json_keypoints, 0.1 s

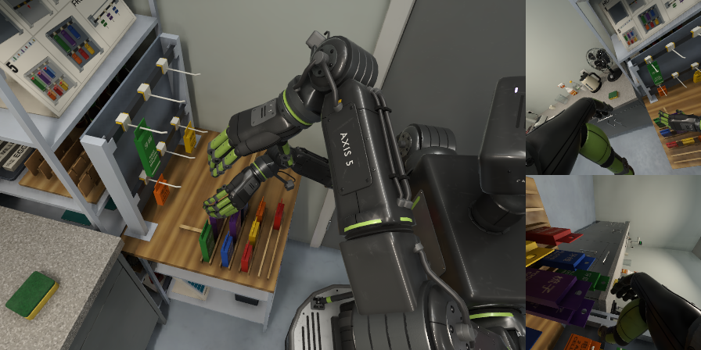R 521 -217 207, 82 -10 -56, 18 98 9, 61, tips 15 9 124, 21 85 125, 4 85 125, -13 86 122, -28 87 109. L 422 -67 583, 0 0 -100, -100 0 0, 96, tips 15 12 123, 21 -106 124, 4 -106 125, -13 -107 122, -28 -104 102. Base. Camera 418 304 1044, -2 -59 -80, -100 -2 4
{"right": {"points": [422.3, -204.8, 274.2, 513.6, -256.5, 203.2, 528.2, -177.3, 210.5], "thumb": [14.9, 8.8, 124.1], "index": [20.9, 84.7, 125.5], "middle": [4.2, 84.7, 125.2], "ring": [-12.5, 85.6, 122.1], "little": [-27.9, 87.2, 109.2]}, "left": {"points": [422.1, -66.8, 702.8, 363.8, -66.6, 583.0, 479.8, -66.6, 582.7], "thumb": [15.0, 12.0, 123.1], "index": [21.1, -105.7, 124.2], "middle": [4.0, -106.2, 125.3], "ring": [-12.5, -106.9, 121.5], "little": [-28.1, -104.4, 102.2]}, "base": [0.0, 0.0, 0.000]}

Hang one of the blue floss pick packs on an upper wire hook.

{"right": {"points": [388.4, -169.6, 270.0, 475.6, -222.7, 195.3, 491.2, -143.9, 200.8], "thumb": [14.8, 8.6, 124.1], "index": [20.9, 85.0, 125.4], "middle": [4.2, 85.0, 125.2], "ring": [-12.5, 85.8, 122.0], "little": [-27.4, 86.6, 109.0]}, "left": {"points": [422.0, -66.6, 702.7, 363.8, -66.3, 582.8, 479.8, -66.3, 582.6]}}
